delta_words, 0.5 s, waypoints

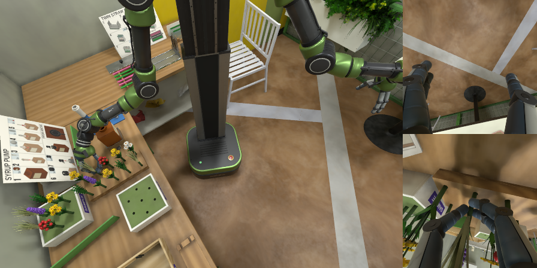R -611 863 309, 16 82 -55, 72 28 64, 2, tips 0 -11 145, 12 6 146, -12 10 148. L 753 751 599, 0 100 0, -13 0 99, 126, tips 0 75 145, 12 -74 147, -12 -74 147. Base. Camera 942, -7 86 50, 100 8 0

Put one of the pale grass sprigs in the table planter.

R up 24 tipnear 1 close 2t500503499i500498500m500494498 L right 1 tipaway 0 B500500500
